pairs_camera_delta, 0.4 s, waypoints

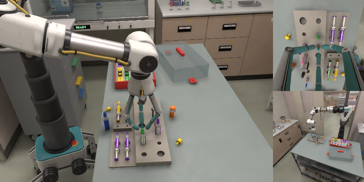R 20 118 820, 3 82 57, -88 -24 40, 24, tips 0 -18 200, 16 9 199, -16 10 200. Base. Camera 629, -4 -82 -57

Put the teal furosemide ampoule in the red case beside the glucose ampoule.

position x=+1 y=+21 z=+14 rotation rx=+0.2 ry=+0.1 rz=-0.1 grip=-1 thumb thumb_x=+0 thumb_y=+0 thumb_z=+0 index index_x=+0 index_y=+0 index_z=+0 middle middle_x=+0 middle_y=+0 middle_z=+0
